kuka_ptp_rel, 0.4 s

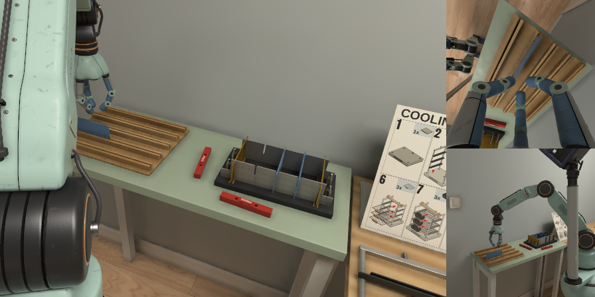R joints -34 30 85 -7 56 37, 449 303 93, 0 -1 -100, 100 -1 0, 22, tips 0 -19 147, 16 10 146, -16 10 146. Torso joints 220. Base. Camera -199 -252 528, 79 22 -57, 32 -94 8

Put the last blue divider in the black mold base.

PTP_REL {A1 -1.48, A2 2.71, A3 -1.68, A4 -0.28, A5 -0.90, A6 2.36}
GRIP(22.1)
